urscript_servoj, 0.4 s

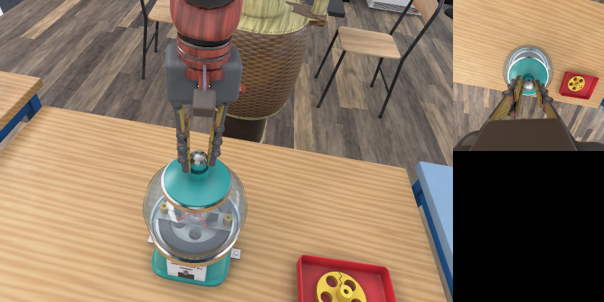R joints -3 27 23 71 0 58 162, 716 36 1040, 1 0 -100, -35 94 0, 28. Torso joints 262. Base. Camera 1051 134 1422, -68 -11 -73, -26 96 9
servoj([-0.0494, 0.4749, 0.4081, 1.2332, 0.0029, 1.0103, 2.8278])
rq_move(202)
set_torso([0.262])
set_base([0.000, 0.000, 0.0000])

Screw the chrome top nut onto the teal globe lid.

servoj([-0.0497, 0.4763, 0.4088, 1.2333, 0.0002, 1.0110, 2.9156])
rq_move(172)
set_base([0.000, 0.000, -0.0002])
